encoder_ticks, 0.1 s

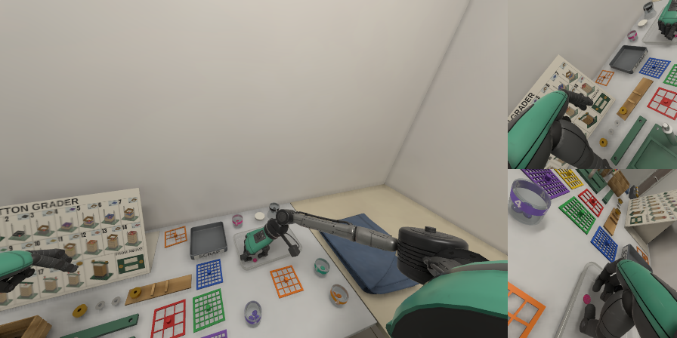R joints 43 53 -63 86 97 -50 -73, 464 -201 11, 13 -1 -99, 10 99 0, 11, tips 17 29 106, 18 65 107, 6 43 74, -10 40 66, -22 39 59. L joints 114 92 -113 131 81 -53 12, 403 269 251, 1 0 -100, -87 49 -1, 96, tips 15 12 123, 24 -105 124, 6 -106 125, -10 -40 66, -22 -39 60. Torso joints 333. Base. Camera 105 -35 616, 80 -35 -48, -39 -92 2
2535,2649,1328,3024,3149,1484,1212,11,17,29,106,18,65,107,6,43,74,-10,40,66,-22,39,59,3347,3097,759,3533,2966,1450,2184,96,15,12,123,24,-105,124,6,-106,125,-10,-40,66,-22,-39,60,333,0,0,2048

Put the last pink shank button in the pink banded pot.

2526,2638,1327,3005,3149,1492,1195,11,17,29,106,18,65,107,6,44,74,-10,40,66,-21,39,59,3347,3097,759,3534,2966,1450,2184,96,15,12,123,23,-106,124,6,-106,125,-10,-40,66,-21,-39,60,333,0,0,2048
